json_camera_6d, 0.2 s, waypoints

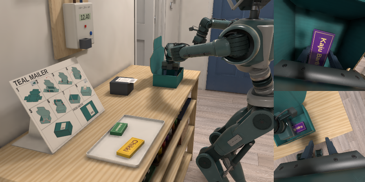R 378 -256 1824, -29 83 48, 50 -30 82, 40. L 219 -77 1800, 0 94 34, 94 12 -32, 58. Base. Camera 556, 0 -94 -34
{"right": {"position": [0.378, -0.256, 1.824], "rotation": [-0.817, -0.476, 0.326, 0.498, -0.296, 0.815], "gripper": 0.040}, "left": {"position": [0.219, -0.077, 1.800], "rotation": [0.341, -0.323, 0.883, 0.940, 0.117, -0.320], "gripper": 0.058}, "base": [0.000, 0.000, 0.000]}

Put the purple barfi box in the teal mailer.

{"right": {"position": [0.378, -0.256, 1.824], "rotation": [-0.817, -0.476, 0.326, 0.498, -0.296, 0.815], "gripper": 0.040}, "left": {"position": [0.219, -0.077, 1.800], "rotation": [0.340, -0.323, 0.883, 0.940, 0.115, -0.320], "gripper": 0.053}, "base": [0.000, 0.000, 0.000]}
